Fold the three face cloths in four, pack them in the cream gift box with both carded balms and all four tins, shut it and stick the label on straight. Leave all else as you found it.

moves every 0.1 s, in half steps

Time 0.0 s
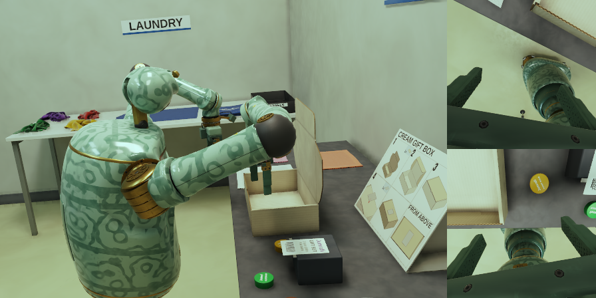C516 R518614546500600500524500403110e522558473 L483619636500600501523501403110e420540662

hold
B500501500
B501505499
B502511498
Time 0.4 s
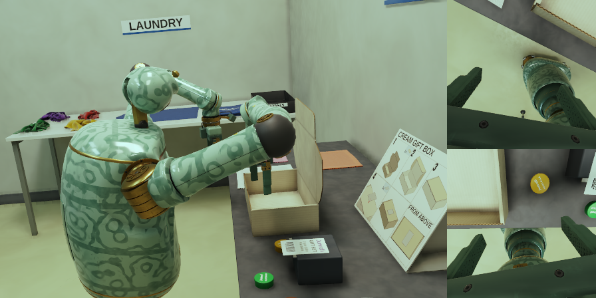C516 R518614546500600500524500403110e522558474 L483619637500600501523501403110e420540663

L500500503 B503517497
B503522496
R499498501 L499500501 B504527496
B505532495
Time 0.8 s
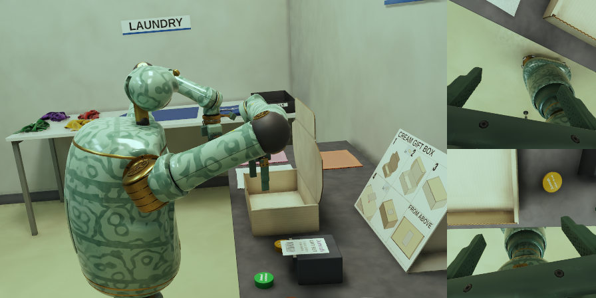C516 R517614556500600500523500403110e521558482 L483619646500600501522501402110e421540672

B506536494
B507541493
B508546492
R499500501 B508550491
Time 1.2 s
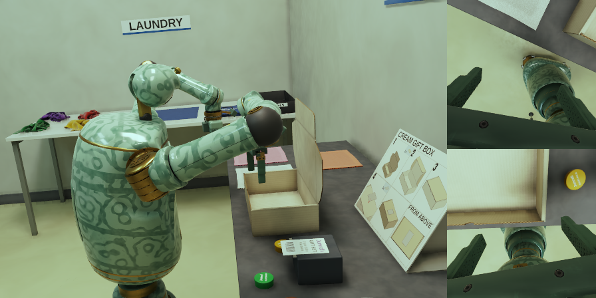C516 R517614571500600500521500402110e518558497 L484619663500600501520501402110e422540689

B509553491
B509556491
B510560490
B510562489
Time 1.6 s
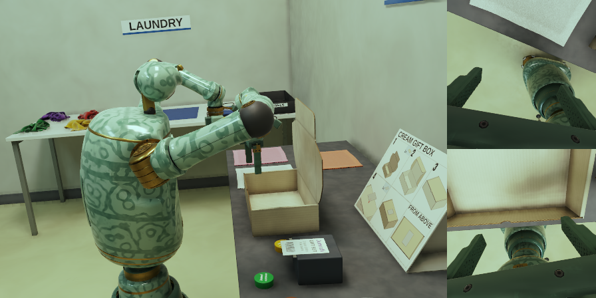C516 R516614593500600500518500402110e516558518 L486619685500600501517501401110e425540713

B511563489
B511565489
B511567489
B511568488
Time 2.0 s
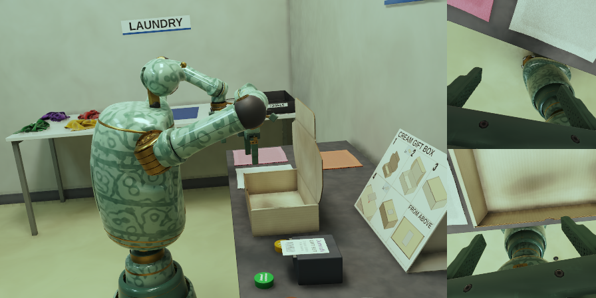C516 R516615618500600500515500401110e513558542 L489619711500600501514501401110e429540740

B511568488
B511567489
B511566489
B511565489
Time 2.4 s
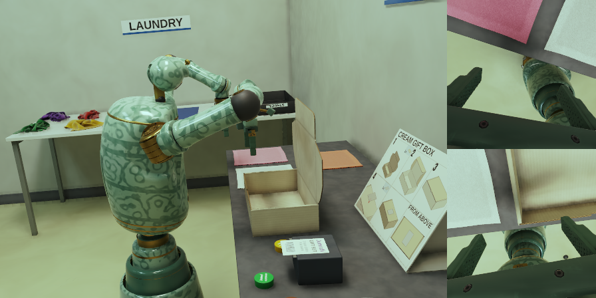C516 R516614643500600500511500401110e511558568 L493619737500600501510501401110e433540768

B511564489
B511562489
B510560490
B509556491
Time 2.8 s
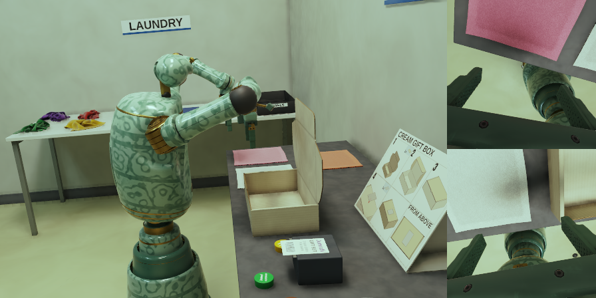C516 R518615667500600500508500400110e510558591 L497620761500600501507501400110e439540795

B509553491
B508550491
B507547492
B507542493
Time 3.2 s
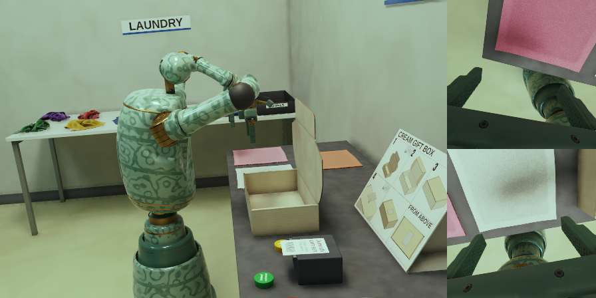C516 R520615685500600499506499400110e510558611 L501620780500600501505501400110e444540816

B506536494
B505532494
B504527495
B504522496
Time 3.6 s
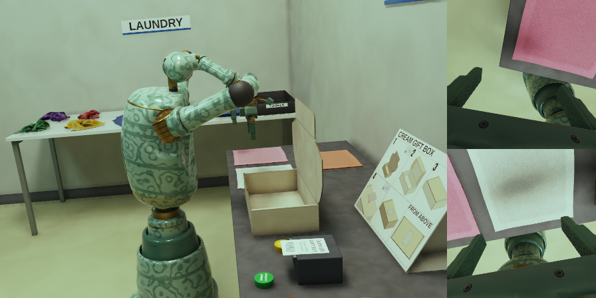C516 R521614696500600499504499400110e510558623 L504620792500600501503501400110e448540829

B503517498
B502512498
hold
hold
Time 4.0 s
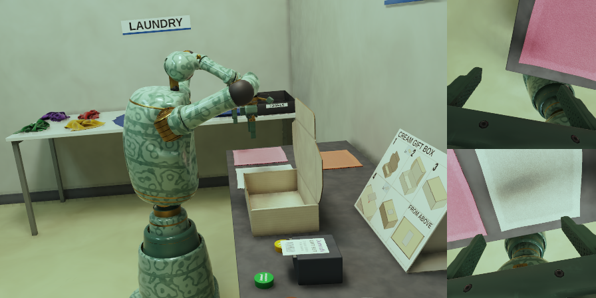C516 R521614700500600499504499400110e510558628 L505620796500600501503501400110e449540834

hold
hold
hold
hold
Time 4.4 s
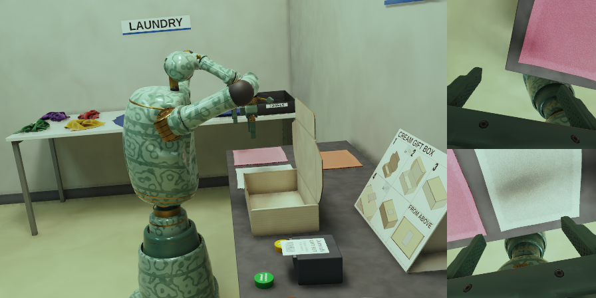C516 R521614700500600500504500400110e510558628 L505620795500600501503501400110e449540834

hold
hold
R497492500 L497494500e498484491
R497478500e490474501 L497478500e492454477
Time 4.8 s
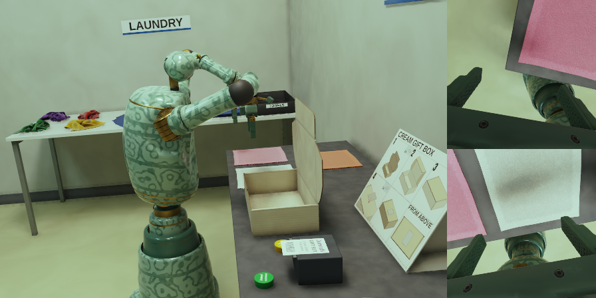C516 R521613700500600500504500400110e510558628 L505619795500600501503501400110e449539834

R497460500e484456501 L497460500e490432468
R496448498500500497500e483448502 L497446500500500497500e489428470
R497448500e483448502 L497448500e492432477
R500452500500500500500e484448504 L499452499500500500500e498438480
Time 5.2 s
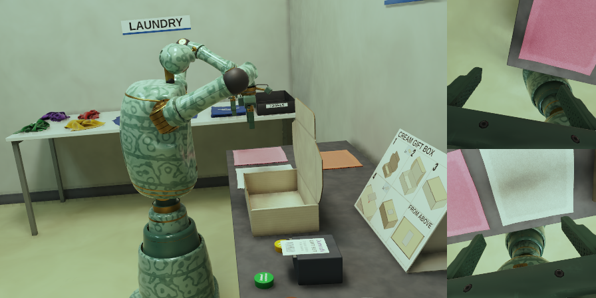C516 R521603700501600500504500400110e507548628 L504608795501600501503501400110e446524828

R503458500e486452502 L501458499e502446485
R501464499e489458502 L503464500e505452487
R500478500e494468503 L501478501e509458492
R500492500e497484503 L500492500
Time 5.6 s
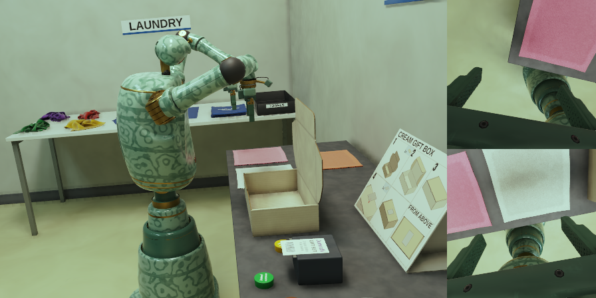C516 R521597700501600500504500400110e504539629 L505602795501600501502501400110e447514825

hold
hold
R500496500500500500500 L500496500500500500500
hold
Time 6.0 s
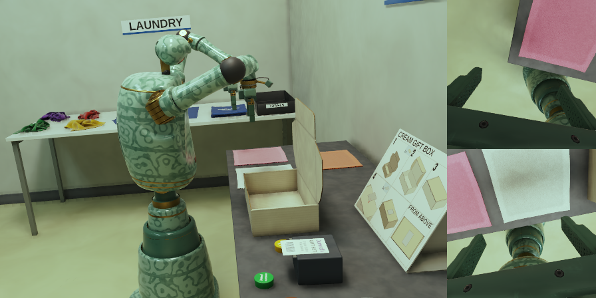C516 R521597700501600499504499400110e504538629 L505602795501600501502501400110e448513825

hold
R498500504503500503500
R494500508507502505500
R488500516510506507500e500502497
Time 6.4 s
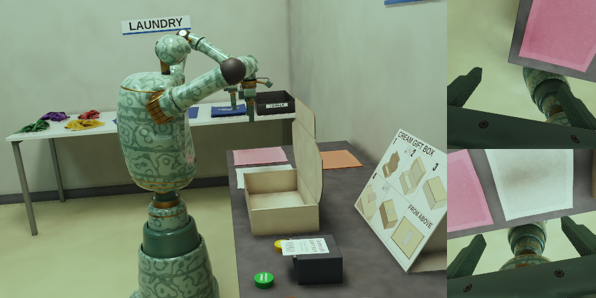C516 R521597701498600503503503400110e505539629 L505602795501600501502501400110e448513825

R481502523515508511500e499500496
R476500533519510515500e500504494
R471498540525512518500e503512494
R470494547529516522500e503514492
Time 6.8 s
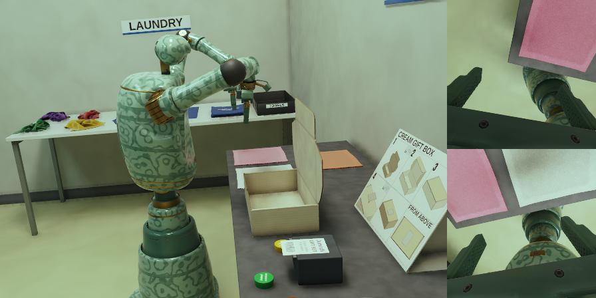C516 R516597709488598518494517402110e505540628 L505602795501600501502501400110e448513825

R465486554533520527500e502512490
R464476561535526533500e500510489
R465468568540532537500e501514486
R470456571542536543500e502520485
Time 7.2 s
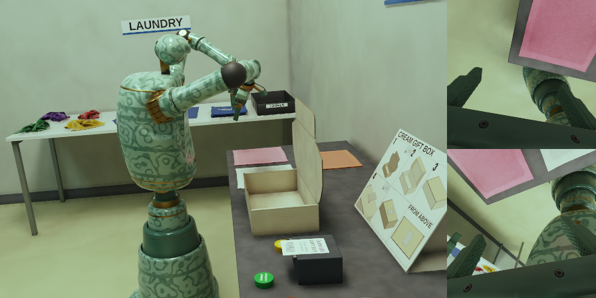C516 R509592722473584547468538413110e505542626 L505602795501600501502501400110e448513825

R479442571543542550500e503524486
R491430570544548557500e501520483
R508420568544554560500e501522483
R529414561543560567500e501528480
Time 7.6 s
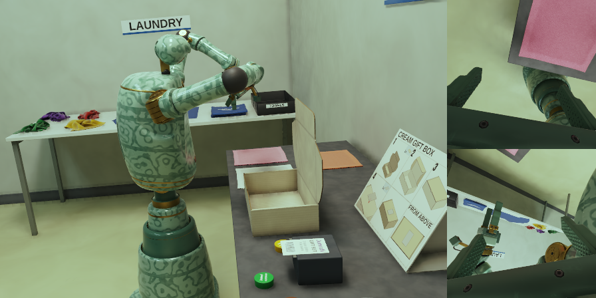C516 R508577737468551580426538445110e505546623 L505602795501600501502501400110e448513825

R550412549541564574500e499526482
R575416534541568580500e501526480
R598428518538570585500e499528479
R616448499535572588500e499528482
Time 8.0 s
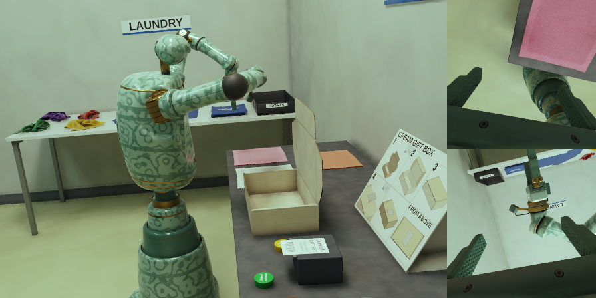C516 R525561743494514599400493495110e505551620 L505602795501600501502501400110e448513825

R631472480530574592500
R633500462527576595500
R631530442523576596500
R620558427519576594500e495528480
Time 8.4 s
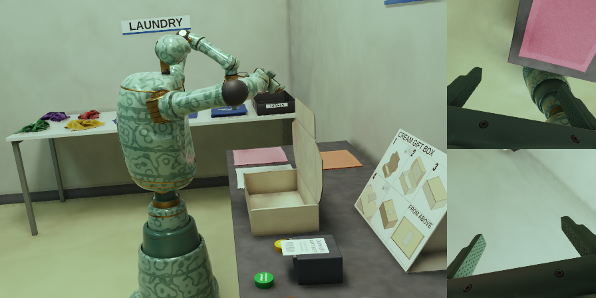C516 R553563734541508591437431534110e504556616 L505602795501600501502501400110e448513825

R604584415516574594500e495530480
R579608406512572592500e495528483
R552622400505570588500e495522486
R524628399501568586500e494520484
